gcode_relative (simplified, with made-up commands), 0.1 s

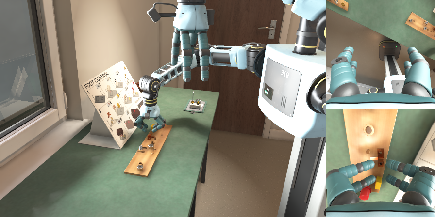R 494 -317 27, 0 0 -100, 97 -25 0, 21, tips 19 -19 109, 19 18 109, -19 18 109, -19 -19 109. L 468 187 452, 0 0 -100, 0 -100 0, 112, tips 19 66 131, 19 -66 131, -19 -66 131, -19 66 131. Base. Camera 629 797 617, -16 -91 -39, -99 16 2

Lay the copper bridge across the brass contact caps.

T1 G91 G1 X-0.2 Y-1.2 Z-5.0 A0.0 B0.0 C0.3 S20.6
